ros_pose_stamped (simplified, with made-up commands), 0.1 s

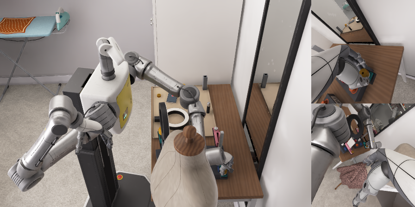R 129 -429 570, -3 -23 -97, 76 63 -17, 104, tips 9 -10 133, 25 112 135, 7 113 135, -11 113 131. L 663 -120 153, -2 -1 -100, -44 -90 2, 26, tips 15 -30 134, 26 -72 135, 7 -73 135, -11 -43 71. Base. Camera 588 -1190 1515, -19 73 -65, 98 22 -4
right_pose: {position: {x: 0.1295, y: -0.4286, z: 0.5701}, orientation: {x: 0.415, y: 0.903, z: -0.110, w: 0.031}}
right_gripper: {position: 0.1037}
right_thumb: {thumb_x: 0.0088, thumb_y: -0.0100, thumb_z: 0.1330}
right_index: {index_x: 0.0249, index_y: 0.1123, index_z: 0.1349}
right_middle: {middle_x: 0.0065, middle_y: 0.1127, middle_z: 0.1353}
right_ring: {ring_x: -0.0114, ring_y: 0.1131, ring_z: 0.1313}
left_pose: {position: {x: 0.6630, y: -0.1204, z: 0.1533}, orientation: {x: 0.975, y: -0.224, z: -0.007, w: 0.009}}
left_gripper: {position: 0.0262}
left_thumb: {thumb_x: 0.0152, thumb_y: -0.0300, thumb_z: 0.1342}
left_index: {index_x: 0.0257, index_y: -0.0719, index_z: 0.1351}
left_middle: {middle_x: 0.0070, middle_y: -0.0729, middle_z: 0.1355}
left_ring: {ring_x: -0.0108, ring_y: -0.0432, ring_z: 0.0712}
base: {forward: 0.0000, left: 0.0000, turn_left: 0.000}

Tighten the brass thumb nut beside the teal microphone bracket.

right_pose: {position: {x: 0.1293, y: -0.4278, z: 0.5701}, orientation: {x: 0.415, y: 0.903, z: -0.110, w: 0.031}}
right_thumb: {thumb_x: 0.0088, thumb_y: -0.0099, thumb_z: 0.1331}
right_index: {index_x: 0.0249, index_y: 0.1122, index_z: 0.1349}
right_middle: {middle_x: 0.0065, middle_y: 0.1127, middle_z: 0.1354}
right_ring: {ring_x: -0.0114, ring_y: 0.1130, ring_z: 0.1314}
left_pose: {position: {x: 0.6624, y: -0.1206, z: 0.1542}, orientation: {x: 0.973, y: -0.232, z: -0.007, w: 0.008}}
left_gripper: {position: 0.0227}
left_thumb: {thumb_x: 0.0152, thumb_y: -0.0310, thumb_z: 0.1342}
left_index: {index_x: 0.0257, index_y: -0.0679, index_z: 0.1351}
left_middle: {middle_x: 0.0070, middle_y: -0.0739, middle_z: 0.1355}
left_ring: {ring_x: -0.0108, ring_y: -0.0430, ring_z: 0.0711}
base: {forward: 0.0000, left: -0.0001, turn_left: 0.000}
